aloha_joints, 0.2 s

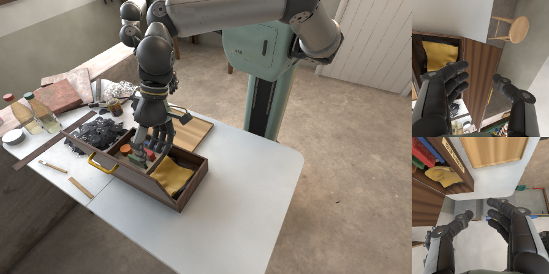R joints 114 71 -101 123 -48 34 -20, 468 -148 241, 8 75 -66, -100 4 -7, 26, tips 0 -23 145, 23 21 147, 0 21 147, -23 22 146. L joints 130 0 -130 63 -65 31 -14, 720 73 296, 39 7 -92, 89 23 40, 45, tips 0 32 145, 23 -31 146, 0 -30 147, -23 -30 146. Torso joints 586. Base. Camera 885 418 729, -49 -46 -74, -64 77 -4
[2.275, 0.008, -2.265, 1.093, -1.138, 0.539, -0.249, 0.35, 0.000, 0.032, 0.145, 0.023, -0.031, 0.146, 0.000, -0.030, 0.147, -0.023, -0.030, 0.146, 1.989, 1.245, -1.762, 2.138, -0.832, 0.591, -0.345, 0.21, 0.000, -0.023, 0.145, 0.023, 0.021, 0.147, 0.000, 0.021, 0.147, -0.023, 0.022, 0.146, 0.586, 0.000, 0.000, 0.000]

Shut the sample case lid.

[2.219, -0.028, -2.281, 0.950, -1.147, 0.555, -0.392, 0.36, 0.000, 0.032, 0.145, 0.023, -0.030, 0.146, 0.000, -0.030, 0.146, -0.023, -0.030, 0.146, 1.989, 1.245, -1.762, 2.138, -0.832, 0.591, -0.346, 0.22, 0.000, -0.023, 0.145, 0.023, 0.021, 0.147, 0.000, 0.022, 0.146, -0.023, 0.022, 0.146, 0.586, 0.000, 0.000, 0.000]
